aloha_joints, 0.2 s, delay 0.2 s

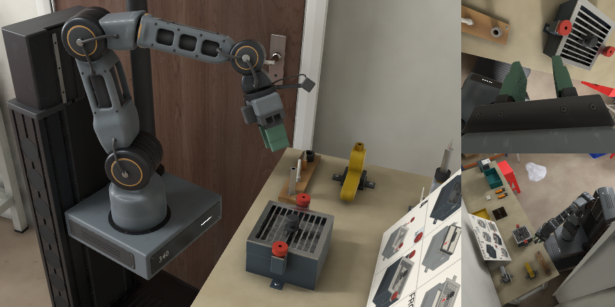R joints -24 -20 120 -16 58 -18, 387 98 179, 45 -6 -89, 65 -66 37, 40. Torso joints 297. Base. Camera 859 -764 740, -48 71 -52, 82 57 2
[-0.423, -0.349, 2.088, -0.285, 1.012, -0.311, 0.43, 0.297, 0.000, 0.000, 0.000]

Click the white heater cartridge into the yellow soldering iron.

[-0.604, -0.357, 2.195, -0.041, 0.843, -0.032, 0.43, 0.297, 0.000, 0.000, 0.000]
